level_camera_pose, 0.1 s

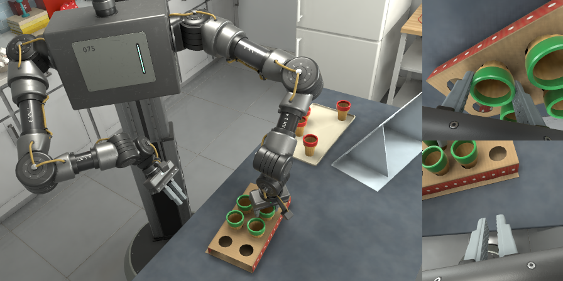R -202 932 852, 53 79 -31, -51 0 -86, 13. L 70 978 819, -8 96 28, -96 0 -26, 53. Base. Camera 1905, -7 63 77, 99 11 0
R450733463553579469449500414013 L518745455492596528404500474053 B500500500

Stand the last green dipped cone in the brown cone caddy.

L518745455492596528404500474068
